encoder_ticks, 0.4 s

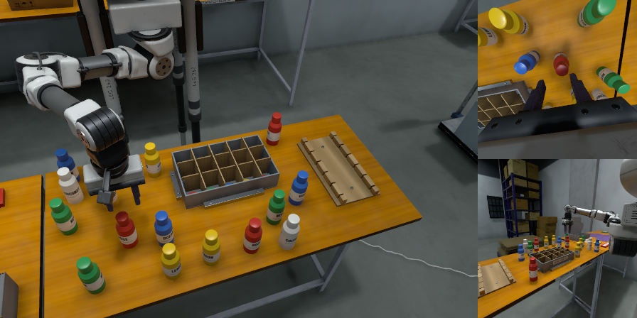R joints 65 106 -78 89 -73 101 27, 743 -169 160, 0 0 -100, -1 -100 0, 48. Torso joints 595. Base. Camera 1255 -124 824, -62 28 -73, 34 94 6
2791,3257,1155,3059,1214,3202,2359,48,595,0,0,2048

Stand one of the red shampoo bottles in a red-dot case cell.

2790,3248,1143,3047,1198,3193,2343,48,595,0,0,2048
